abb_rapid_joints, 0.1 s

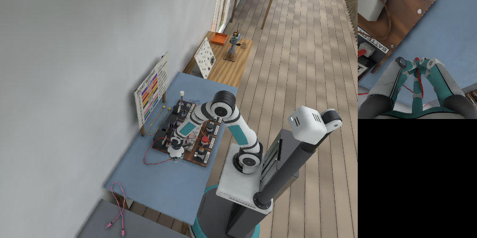R joints -3 29 126 0 24 -79, 482 20 891, 3 0 -100, 15 99 1, 1, tips 0 -9 144, 8 -3 145, 5 6 144, -5 7 144, -9 -3 145. Torso joints 735. Base. Camera 215 752 2196, 22 -62 -76, -93 -37 4
MoveAbsJ [-2.6,28.9,125.8,0.1,23.6,-78.7], vmax, fine, tool0;
g_MoveTo 0.8;
Set_thumb [0.0,-9.1,144.3];
Set_index [8.2,-3.0,144.8];
Set_middle [5.1,6.1,144.3];
Set_ring [-4.6,6.7,144.4];
Set_little [-8.8,-3.1,144.7];
Set_torso [734.7];
Set_base [0.0,0.0,0.0];

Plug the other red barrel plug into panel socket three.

MoveAbsJ [-0.6,21.5,129.0,0.7,24.8,-83.7], vmax, fine, tool0;
g_MoveTo 35.5;
Set_thumb [0.0,17.5,122.6];
Set_index [-28.8,9.0,106.8];
Set_middle [-17.0,-23.9,107.3];
Set_ring [17.2,-24.4,107.4];
Set_little [28.1,8.7,107.7];
Set_base [-0.1,0.0,0.0];
